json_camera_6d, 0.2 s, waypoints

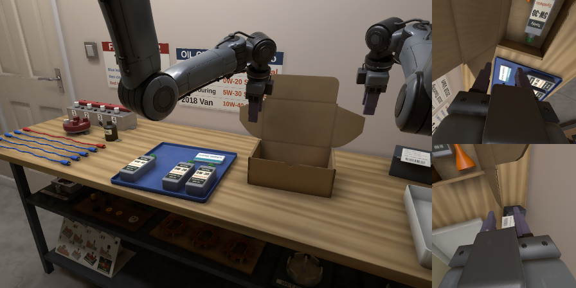R 450 -113 827, 15 75 64, 32 -65 69, 40. L 125 -99 890, 3 77 64, -32 61 -72, 54. Base. Camera 468, 0 -92 -39
{"right": {"position": [0.450, -0.113, 0.827], "rotation": [-0.936, -0.103, 0.337, 0.321, -0.648, 0.691], "gripper": 0.040}, "left": {"position": [0.125, -0.099, 0.890], "rotation": [0.947, 0.186, -0.260, -0.319, 0.614, -0.722], "gripper": 0.054}, "base": [0.000, 0.000, 0.000]}

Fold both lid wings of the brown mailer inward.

{"right": {"position": [0.450, -0.112, 0.827], "rotation": [-0.936, -0.103, 0.338, 0.321, -0.648, 0.691], "gripper": 0.040}, "left": {"position": [0.095, -0.134, 0.913], "rotation": [0.948, 0.188, -0.257, -0.316, 0.641, -0.699], "gripper": 0.051}, "base": [0.000, 0.000, 0.000]}
